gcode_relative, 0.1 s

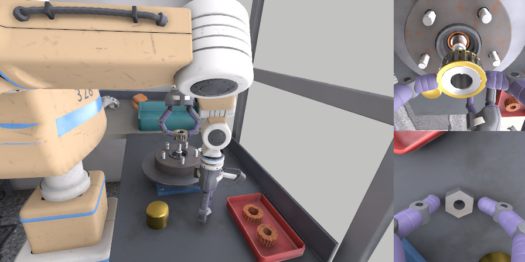R 395 -171 17, 0 0 -100, -47 -88 0, 42, tips 0 -30 146, 0 28 147. L 345 -2 163, 0 -21 -98, 100 2 0, 40, tips 0 31 130, 0 -26 130. Base. Camera 238 -574 427, 25 89 -38, 97 -24 8

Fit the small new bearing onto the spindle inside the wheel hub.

T1 G91 G1 X0.0 Y0.0 Z0.0 A0.0 B0.0 C0.0 S41.6
T2 G91 G1 X-2.2 Y-2.3 Z-7.7 A0.0 B0.0 C0.0 S25.5
